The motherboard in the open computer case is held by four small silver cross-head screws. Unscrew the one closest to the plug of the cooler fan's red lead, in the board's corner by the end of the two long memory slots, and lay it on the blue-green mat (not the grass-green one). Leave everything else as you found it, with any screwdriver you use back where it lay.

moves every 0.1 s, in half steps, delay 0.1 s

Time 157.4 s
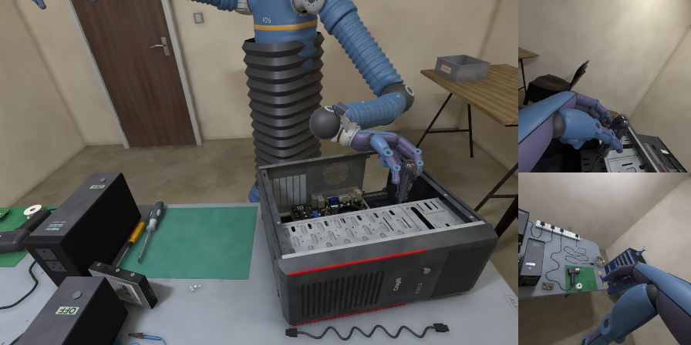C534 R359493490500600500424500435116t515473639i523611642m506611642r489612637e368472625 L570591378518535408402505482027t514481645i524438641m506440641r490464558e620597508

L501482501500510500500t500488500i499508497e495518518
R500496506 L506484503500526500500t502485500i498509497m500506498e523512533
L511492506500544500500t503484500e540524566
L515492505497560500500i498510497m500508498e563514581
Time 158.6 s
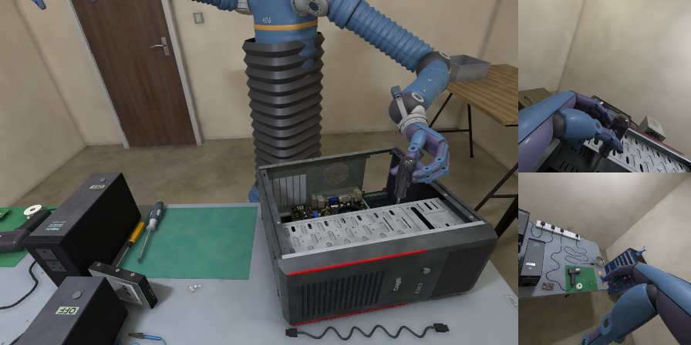C534 R360493489500600500424500435116t515473639i523611642m506611642r489612637e368472625 L572589377427535442440505580027t514482645i523438642m507440642r490464558e665566529

L513494491500552500500t501490501i499506498m500503499
L510492490500550500500t502488501i499507498m500504499
L510494490500554500500t502489501r500499500e490380419
L507496487499562501500m500504498e465418410
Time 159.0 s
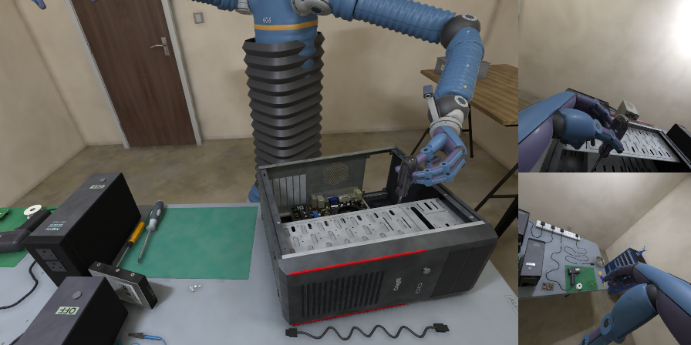C534 R360493489500600500424500435116t515473639i523611642m506611642r489612637e367472626 L573589377410535473473505596027t514481645i523438642m507440642r490465558e669537516

L506500489500566500500t501489500m500505498e448460412
L504498493500554500500e447486426
L503494497500538500500e455492443
L501494501500518500500
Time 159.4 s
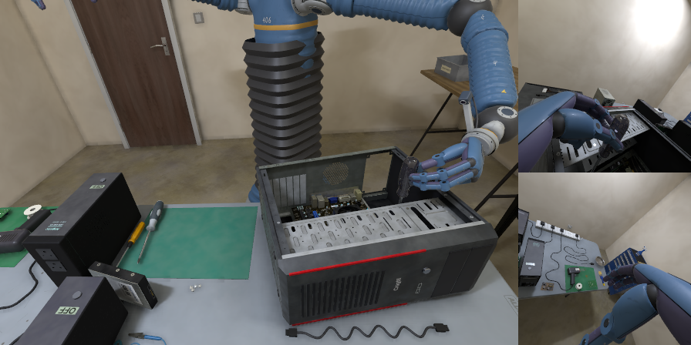C534 R359493489500600501424500435116t515473639i523611642m506611642r489612637e367472626 L574590376407535512515505599027t514481645i523438642m507440642r490464558e660531501

Lt501491501m499503499r500500499
L501494507t501492501i500506498
L500492506500500500500
R500498503 L500494503t502490500
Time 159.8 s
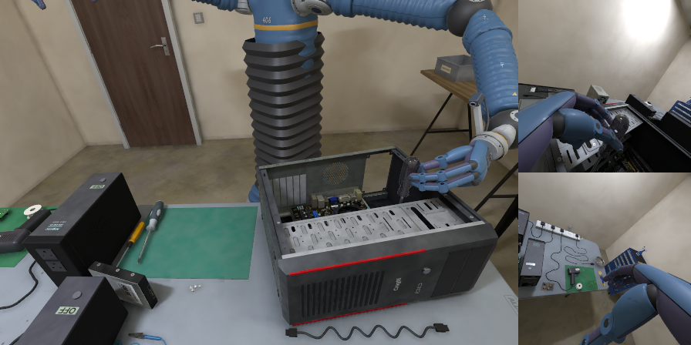C534 R359493490500600500424500435116t515473639i523611642m506611642r489612637e367472626 L574590376408535517520505598027t514481645i524438642m506440642r490464557e659530501

L500496500t502487500i499507497m500505498
L501498501t502486500i499508497
L501498501t501488501i499507498
L501498504t501490501m500504498
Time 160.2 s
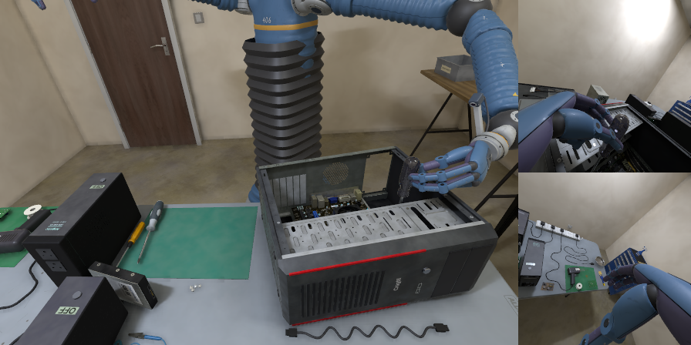C534 R359493489500600501424500435116t515473639i523611642m506611642r489612637e367472626 L574591376408535517520505598026t514481645i524438642m506440642r490464557e659530500

L500498506t501491500i499506498
L500500506t502491500
Lt502489500i499507497
Lt502490501i499506498m500503499
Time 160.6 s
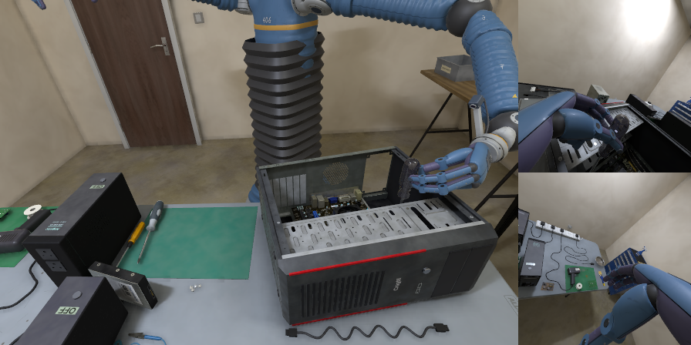C534 R359493490500600500424500435116t515473639i523611642m506611642r489612637e367472626 L574591376408535517520505598027t514482645i524439642m506441641r490464557e659531500

Lt501491501
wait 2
Lt501489501
L500494506t501488500i498507497m500504498
Lt501487500
Lt502486500i499508497m500505498
L500494506i499508498
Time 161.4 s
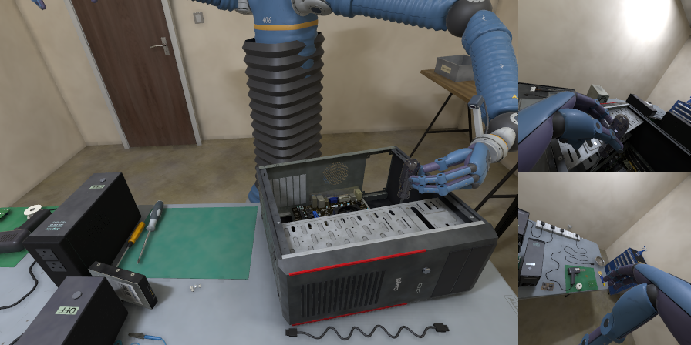C534 R359493489500600500424500435116t515473639i523611642m506611642r489612637e367472626 L574591376408535517520505598026t514481645i523438641m507440641r490464557e659531500

Lt502488501
Lt501489501i499507498m500504499
Lt501491501
L498492504t501490500
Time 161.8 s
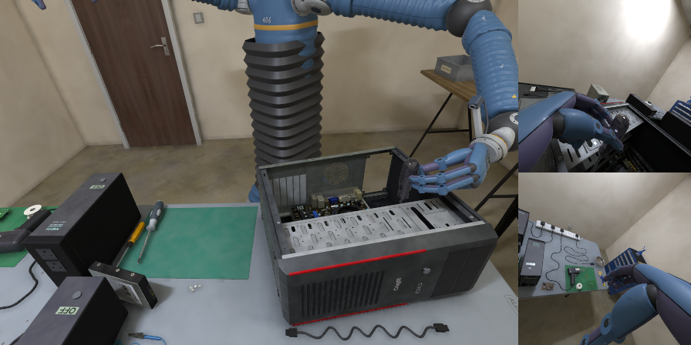C534 R359493489500600500424500435116t515473639i523611642m506611642r489612637e367472626 L574591376408535517520505598026t515481645i524438642m507440642r490464557e659531500

L498494504t502488500i499508497m499505498
L500500503t502487500
Lt502488501
Lt501489501i499507498m500504498
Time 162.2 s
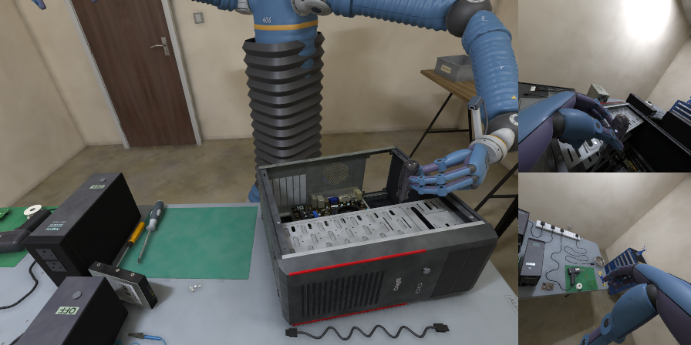C534 R359493490500600500424500435116t515473639i523611642m506611642r489612637e367472626 L574592376408535517520505598026t515481645i524438642m506441641r490464557e658531499

Lt501490500
Lt501489500
Lt501487500i498508497
L500492506t501488501i499507498
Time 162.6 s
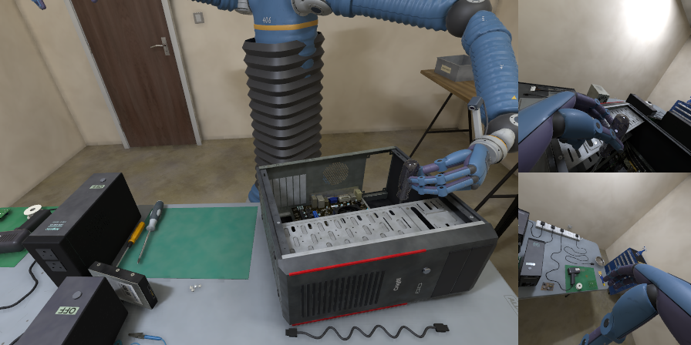C534 R359493489500600500424500435116t515473639i523611642m506611642r489612637e367472626 L574592376408535517520505598026t515481645i524438642m506441641r490464557e658531499

L500486506t501490501m500503499
L501486504t501491501i499506498
L501490501i499507498
L501496501t501489500m500504498
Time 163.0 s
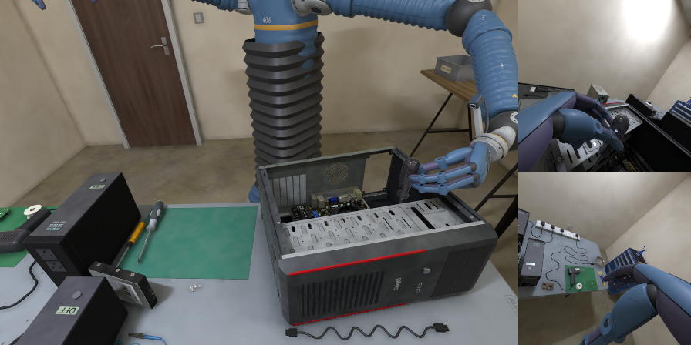C534 R359493489500600500424500435116t515473639i523611642m506611642r489612637e367472626 L574591375408535517520505598027t515481645i524438642m506440641r490464557e659530500

L503498503t501487500i499508497m500505498
L501500504
L500500506t501488500m500504498
Lt501490501i499507498
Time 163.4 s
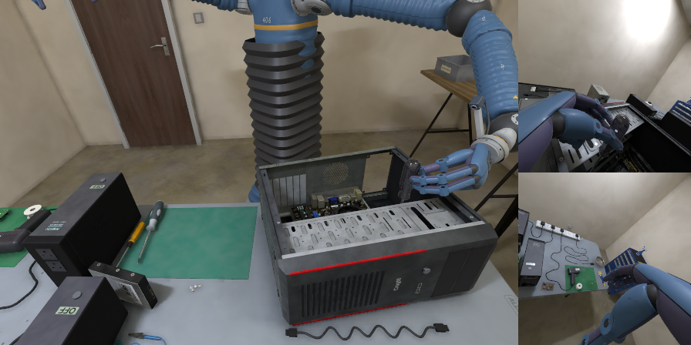C534 R359493490500600500424500435116t515473639i523611642m506611642r489612637e367472626 L575592375408535517520505598026t515481645i524439642m507441641r490464557e658531499

Li499506498m500503499
Lt501492501
L500498503t500491500
Lt500487500i498508497m499505498
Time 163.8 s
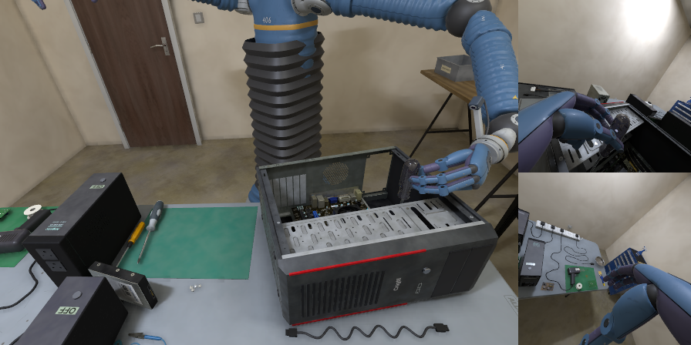C534 R359493490500600500424500435116t515473639i523611642m506611642r489612637e367472626 L575592375408535517520505598027t515481645i524439642m507441641r490464557e658531499

Lt500486500
L500494506t500487500
L501488507t500488500
L501488507t500489501i499507498m500504499
L498490507t501491501
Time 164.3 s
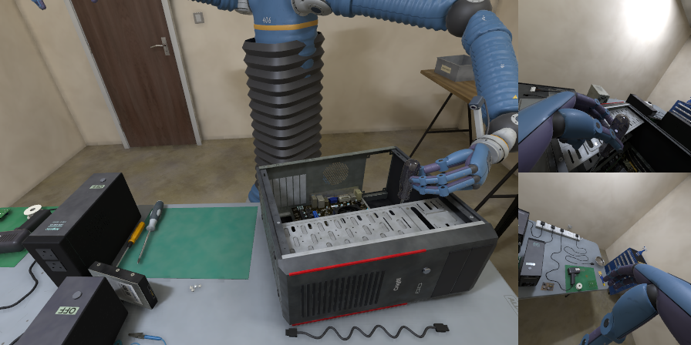C534 R359493489500600500424500435116t515473639i523611642m506611642r489612637e367472626 L575591375408535517520505598026t514481645i523439642m506441641r490464557e659531500

L497494508t502492501i499506499m500503499
L498498507t502491500i499506498
L500500506t502489500i499507497m500504498
L501500504t501489500i499507497
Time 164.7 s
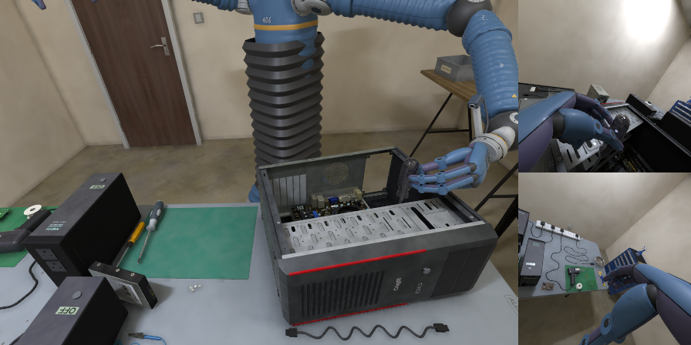C534 R359493490500600500424500435116t515473639i523611642m506611642r489612637e367472626 L574591376408535517520505598027t515481645i523439642m506441641r490464557e659531500

Lt501490501i499506498m500503499
Lt500491500
Lt500492500
hold
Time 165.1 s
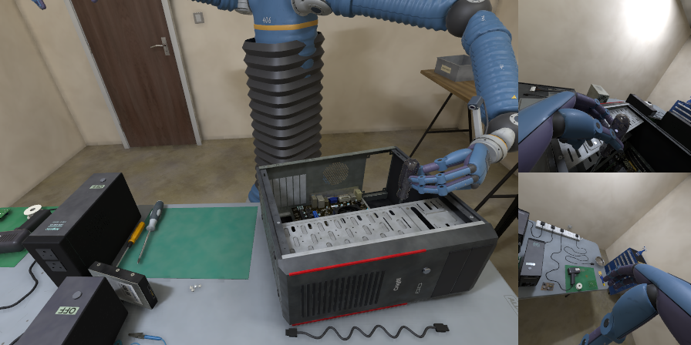C534 R359493490500600500424500435116t515473639i523611642m506611642r489612637e367472626 L574592376408535517520505598027t515481644i524439642m506441641r490464557e659531500

Lt500494501i499505499m500502499r500500501
L498498507500492500500t500495501i499504499r500501501
L498500513499478499500r501501502
L498500518500460497500t500494500
L498496524500442497500t500491500i499506498m500503499
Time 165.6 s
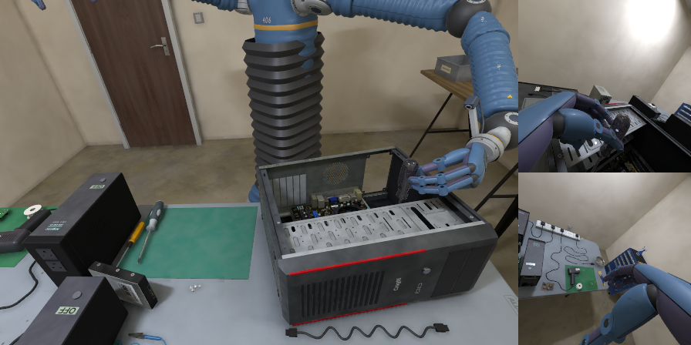C534 R359493489500600501424500435116t515473639i523611642m506611642r489612637e367472626 L574593376407536507509505599024t515480645i523439642m506442641r491465559e664534507

L496494525500432497500
L495492524500430497500t499495500i500505499m500502500r499500499
L491492520500432497500t500504500i501496502m500495502r500503506e498614565
L490496518501430499500t500507499i501493502m500494502r500502507e474638552
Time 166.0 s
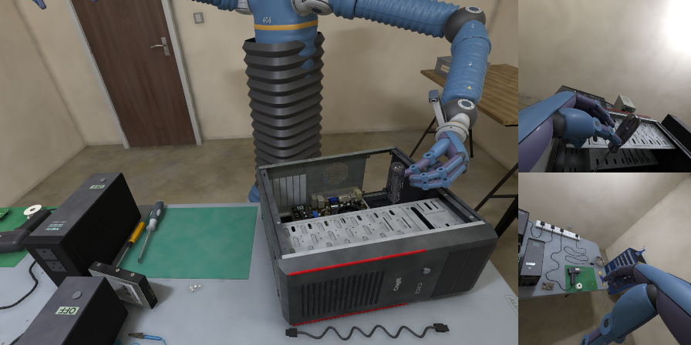C534 R359493490500600500424500435116t515473639i523611642m506611642r489612637e367472626 L573592378415538463462505592014t515473645i523444640m506444640r491465559e670549524

L487500515501438499500r500501507e461622528
L493496510501464499500r500501507e470566506
Lt500501500m500499500e486520497
Lr500501503
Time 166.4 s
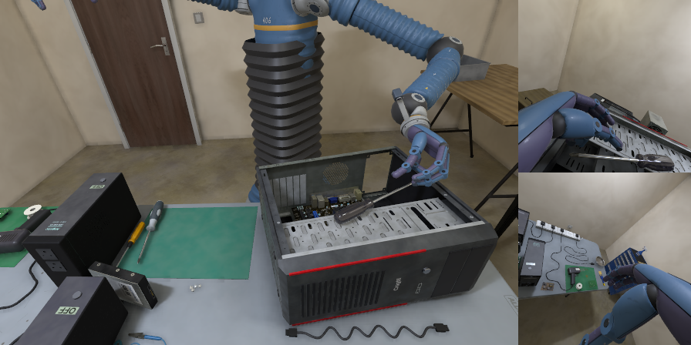C534 R359493489500600501424500435116t515473639i523611642m506611642r489612637e368472625 L573592379434540437432505574025t515479644i524437642m506438642r491468569e665565528

hold
R501496504
hold
L499484501503500497500t500504500i500497500m500496500
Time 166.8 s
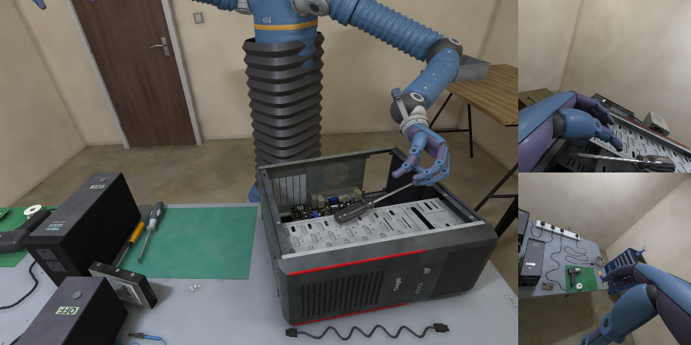C534 R360493490500600500424500435116t515473639i523611642m506611642r489612637e368472625 L573592379433540437433505574027t515479644i524437642m506438642r491468571e665565528

L494466500506502492500t500507500i500493500m500493500
R500496506 L484448498510504485500t500510500i500490500m500490500e507440461
L475440494518504478500t500510499i500491500m500491500e502424443
L469444491522506474500e494422435
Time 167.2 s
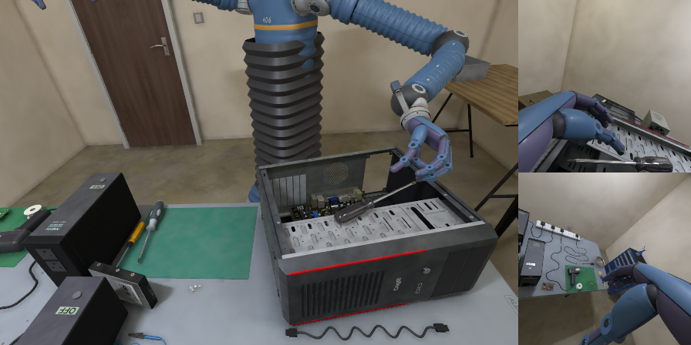C534 R360493490500600500424500435116t515473639i523611642m506611642r489612637e367472626 L571586378436548440434505575043t515488644i524429642m506429642r491468571e667553521

L466462490522506471500e482438434
R500498503 L468478489521506472500e474454437
L465484486521506472500t500501500e468456434
L465488486521506472500e463456431
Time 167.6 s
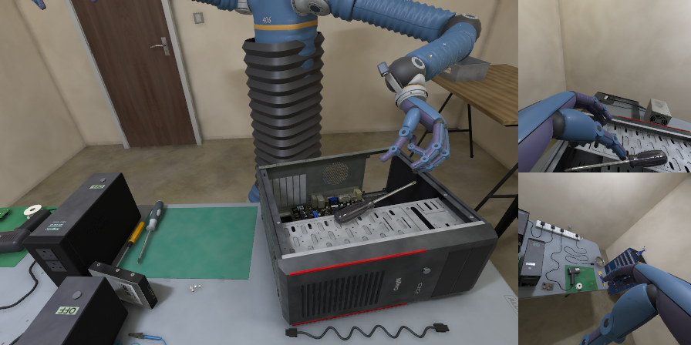C534 R359493489500600500424500435116t515473639i523611642m506611642r489612637e367472626 L564581376446569452439506579051t515492644i524425642m506425642r491468571e662542508

L464488488521506472500e458448429
L464488488522506471500
L464488485522506471500
L462490486521506472500
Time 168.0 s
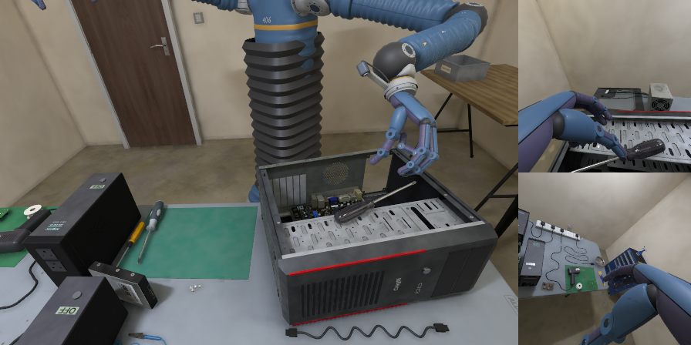C534 R360493489500600500424500435116t515473639i523611642m506611642r489612637e367472626 L557580373460585467443505582052t515492644i524425642m506425642r491468571e654529494

L462490486522506474500
L462490486521506472500
L462490486521506472500
L464494488521504472500
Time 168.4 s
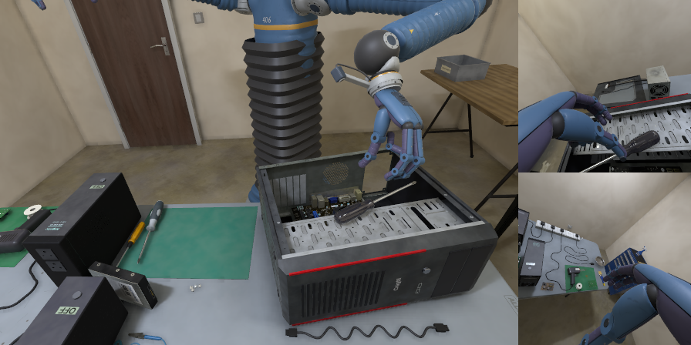C534 R359493489500600500424500435116t515473639i523611642m506611642r489612637e367472626 L550580370477596483448503585052t515492644i524425642m506425642r491468571e641511480

L466498488521504472500
L465510486522506471500
L461526482522506471500e370412438
L461534482519506477500e366424445
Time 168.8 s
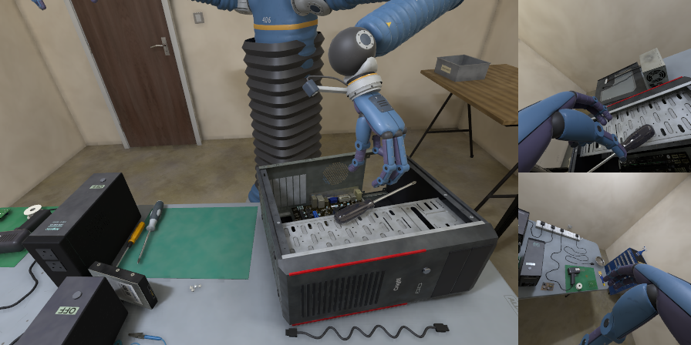C534 R359493490500600500424500435116t515473639i523611642m506611642r489612637e367472626 L543583367497600499452499587052t515493644i524425642m506425642r491468571e620493468

L469532488513504482500e382440460
L483520494507502487500e416464475
hold
hold
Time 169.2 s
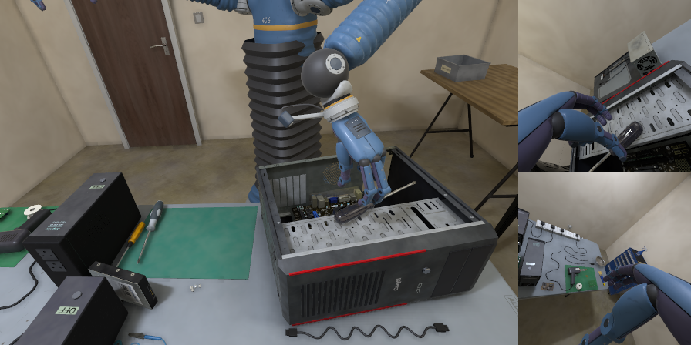C534 R359493489500600500424500435116t515473639i523611642m506611642r489612637e367472626 L538589365509599509453497588052t515493644i524425642m506425642r491468571e604484463

R504494504
L500494503500500500500
hold
R497500503 L500496503
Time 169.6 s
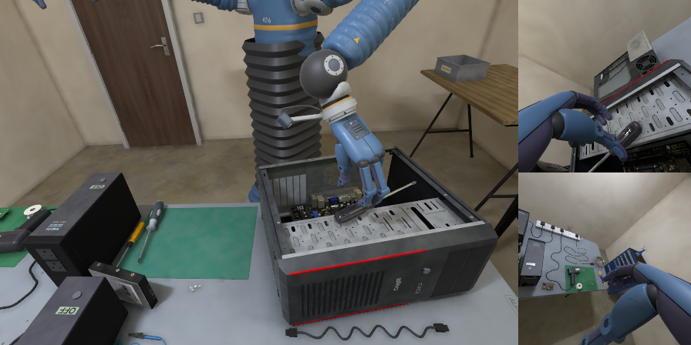C534 R360493490500600500424500435116t515473639i523611642m506611642r489612637e368472626 L538589365509599509454497589052t515493644i524425642m506425642r491468571e604484463

R498498504
hold
L504494504
hold
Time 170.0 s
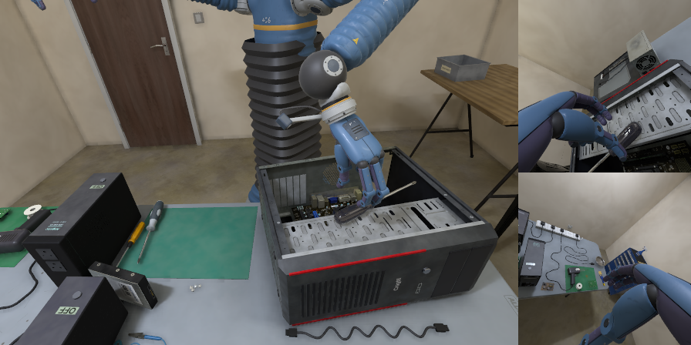C534 R359493489500600500424500435116t515473639i523611642m506611642r489612637e367472626 L538589365509599509453497588052t515493644i524425642m506425642r491468571e604484463

L503496503
hold
hold
L497522503e468500489
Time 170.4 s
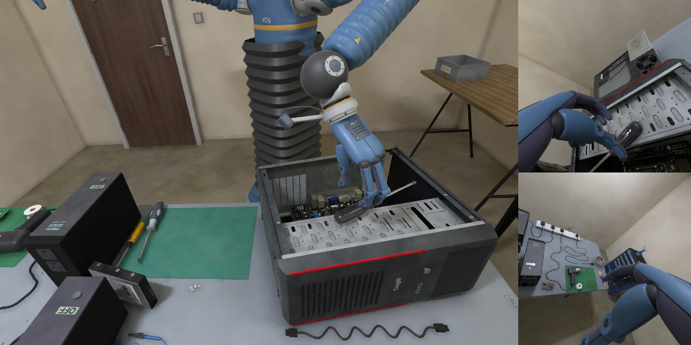C534 R360493489500600500424500435116t515473639i523611642m506611642r489612637e367472626 L539590365509599509453497588052t515493644i524425642m506425642r491468571e604484463

L497546503e447492484
L499550501e447496484
L497538500e461508487
R501496504 L500524503
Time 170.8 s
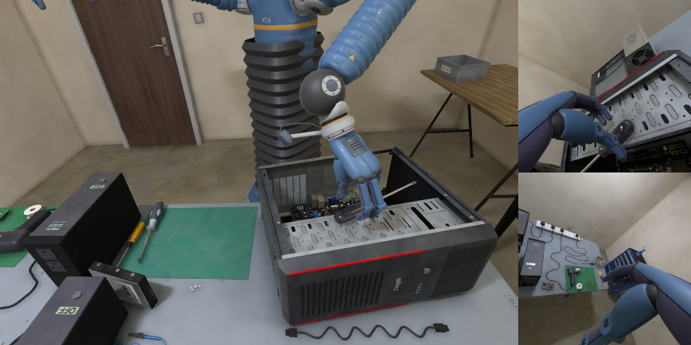C534 R359493489500600500424500435116t515473639i523611642m506611642r489612637e367472626 L538600364509599509454496588052t515493644i524425642m506425642r491468571e597484461

L500512503
L501508504
L501506504e472498493
hold
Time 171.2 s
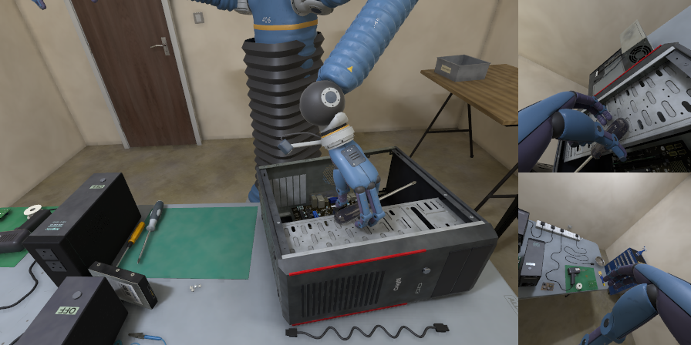C534 R360493490500600500424500435116t515473639i523611642m506611642r489612637e367472626 L538604364509599509454496588052t515493644i524425642m506425642r491468571e595484460

hold
L500494503
hold
hold
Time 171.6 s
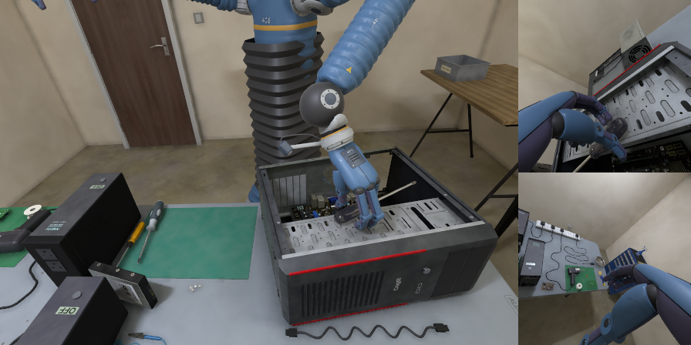C534 R360493489500600500424500435116t515473639i523611642m506611642r489612637e367472626 L538604364509599509453497588052t515493644i524425642m506425642r491468571e594483460

hold
L498494504
hold
hold
hold
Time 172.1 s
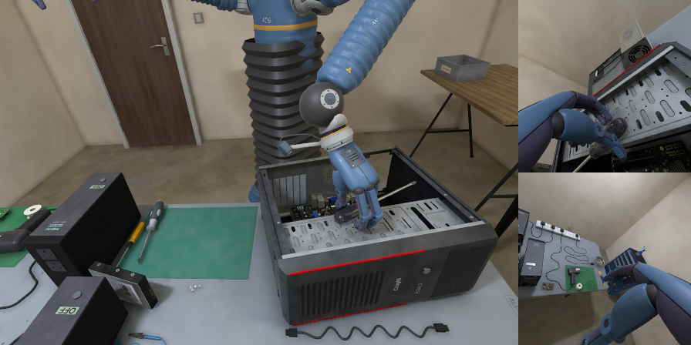C534 R360493489500600500424500435116t515473639i523611642m506611642r489612637e367472626 L538604364509599509454497588052t515493644i524425642m506425642r491468571e594483460

L500498503
L500500503
hold
L501496504
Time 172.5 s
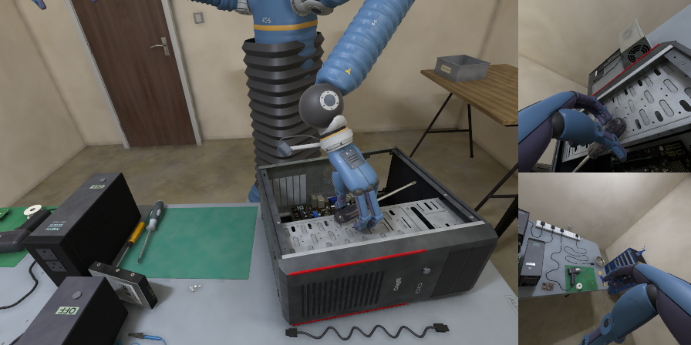C534 R360493489500600500424500435116t515473639i523611642m506611642r489612637e367472626 L538604364509599509454497588052t515493644i524425642m506425642r491468571e594484460

hold
hold
L500498503
L500500503
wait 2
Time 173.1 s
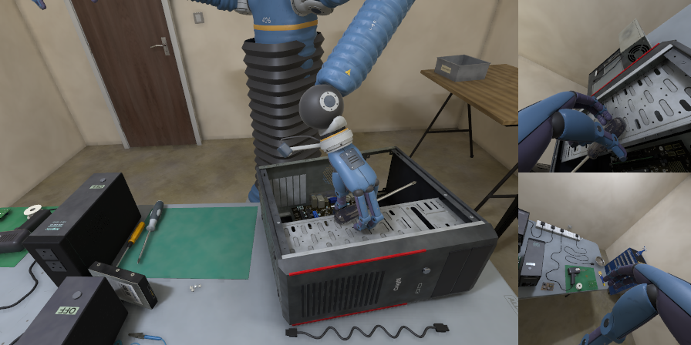C534 R360493490500600500424500435116t515473639i523611642m506611642r489612637e367472626 L538605364509599508453497588052t515493644i523426642m506425642r491468571e594484460

L503496500
L504494499t500498500i501501500m500502500
Lt500495500i500504500m500505500
Lt500492500i500508500m500508500
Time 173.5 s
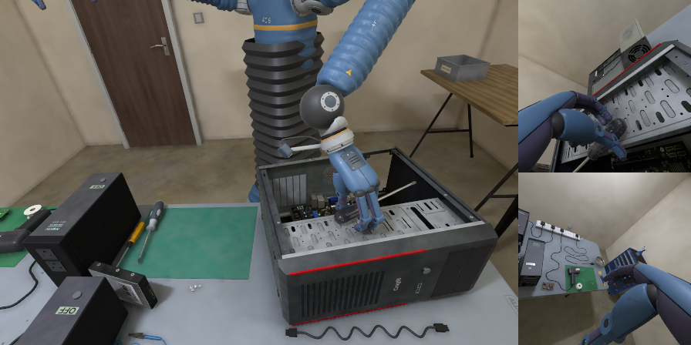C534 R360493489500600500424500435116t515473639i523611642m506611642r489612637e368472626 L538605364509599509454497588048t515490644i524427642m506427642r491468571e594484460

Lt500501500i500510500m500510500
Lt500499500i500499500m499500500
Lt500495501i500499500m500499499r500500498
Lt500488501i499501499m500502499r500500497
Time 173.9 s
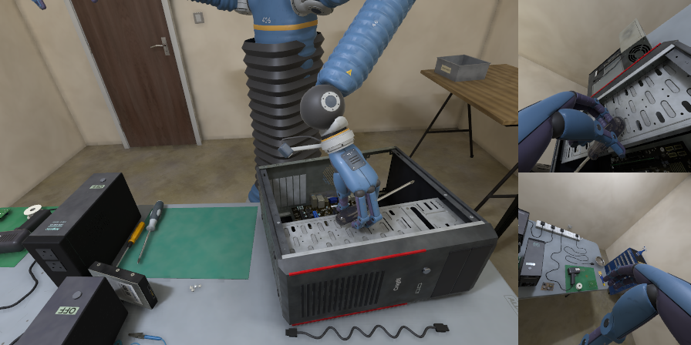C534 R360493489500600500424500435116t515473639i523611642m506611642r489612637e367472626 L538605364509599509454497588039t515486644i524432642m506432642r491468570e594484460

Lm500504499r500500496
Lt500495500
Lt500495500i500504499m500504499r500499498
Lt500493500i500505499
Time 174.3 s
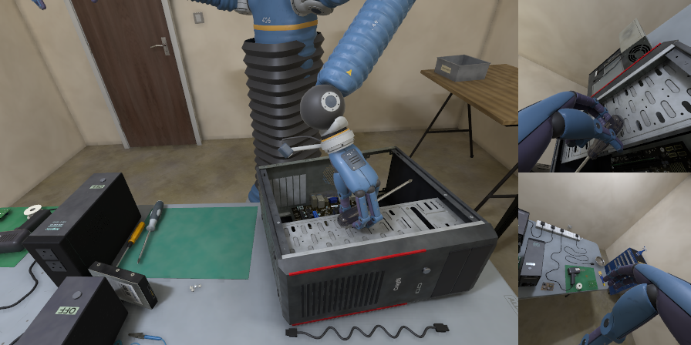C534 R360493489500600500424500435116t515473639i523611642m506611642r489612637e367472626 L538605364509599509454497588032t515481645i523433642m506434642r491468566e594484460

Lt500492500i500506499m500505499r500499499
Lt501490500m500506498r500500499
Lt501489500i499507498m500507498
Lt501487500i499508498r500500499
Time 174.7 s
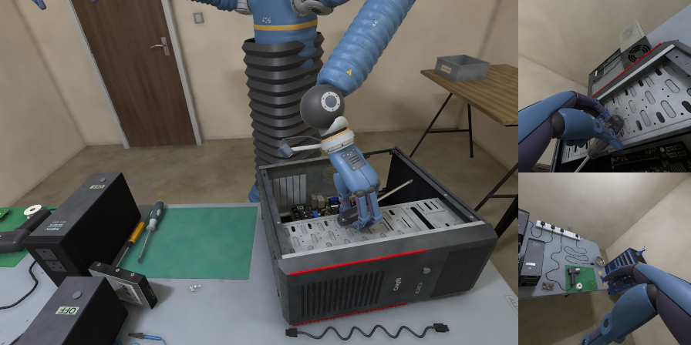C534 R360493489500600500424500435116t515473639i523611642m506611642r489612637e367472626 L538605364509599509454497588031t515480645i524434642m506434642r491467565e594484460

Lt501487500m500508497r500499499
Lt501486500i499509498r500499498
Lt501485500i499510497m499509496
Lt501484500m499510496
Lt501482500i499511497r500500499
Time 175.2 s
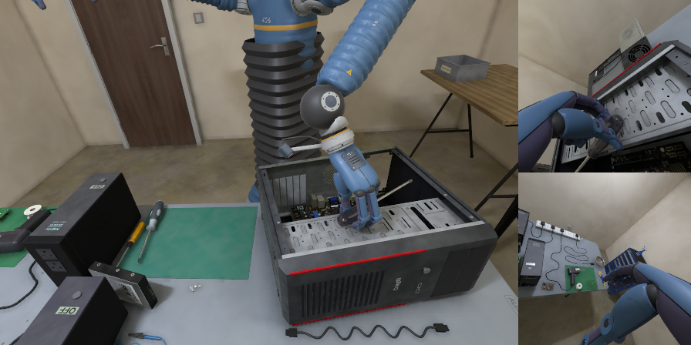C534 R360493489500600500424500435116t515473639i523611642m506611642r489612637e367472626 L538605364509599509454497588030t515479645i524434642m506434642r491466563e594484460

hold
Lt501480500i498512497m500511496r500499498
L500492503t501479500i498512496m500512496r500499498
L500488503r500499497
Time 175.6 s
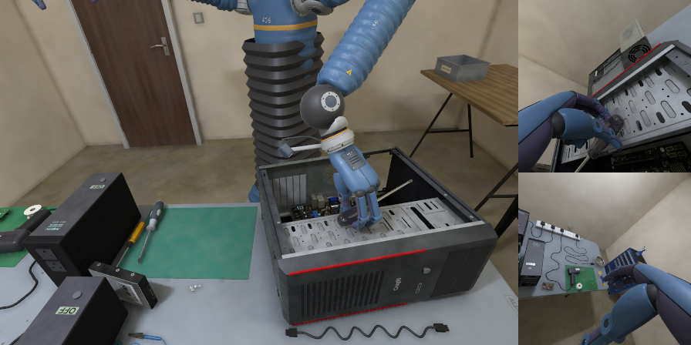C534 R360493489500600500424500435116t515473639i523611642m506611642r489612637e367472626 L538604364509599509454497588028t515478645i524434643m506434642r491466561e594484460

L498470504496500507500t502483499m499511495
L498450507492502515500m499511495r500499498
L501428513488502522500
L502414514485502528500i499511497m500510496r500499499
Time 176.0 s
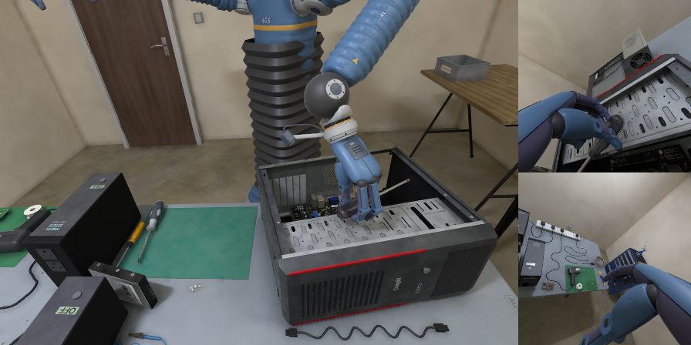C534 R359493489500600500424500435116t515473639i523611642m506611642r489612637e367472626 L537596364500600503455497589029t515479645i524434642m506435642r491465558e605483463

L507414516483504532500t501484500i499510497
L511424514483504535500t501485500m500509496
L515434513485502533500t501486500i499509497
L515442513485502533500t501487500m500508496
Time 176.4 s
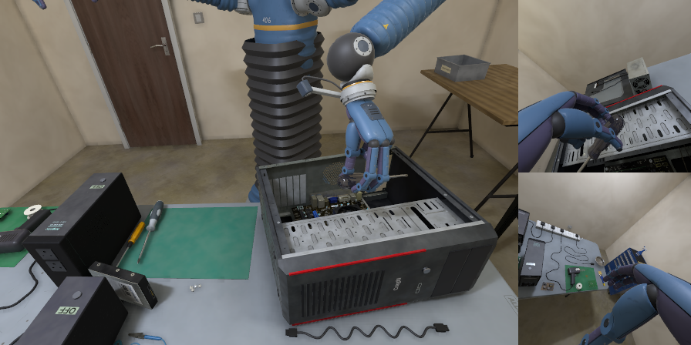C534 R360493490500600500424500435116t515473639i523611642m506611642r489612637e367472626 L538580366475597492457497590029t515479645i524434642m506435642r491464558e630496473

L518448516483504532500m500508497
L524454516483504532500t501488501e569636556
L528458518483504532500e551630557
L532458519482502533500e539624559
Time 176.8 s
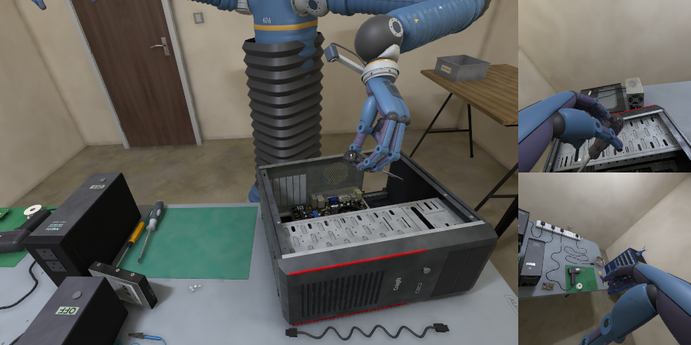C534 R360493489500600500424500435116t515473639i523611642m506611642r489612637e367472626 L541570368454587482460498592029t515479645i524434642m507435642r491464558e646526486

L533462521483502535500t502482499i498510497m499510496e532620563
R498498504 L539468521482504533500t502475499i498513496m499512495e526606563
L540472522482504533500t502474498m499513494
R501496504 L542476524482504533500t502476499
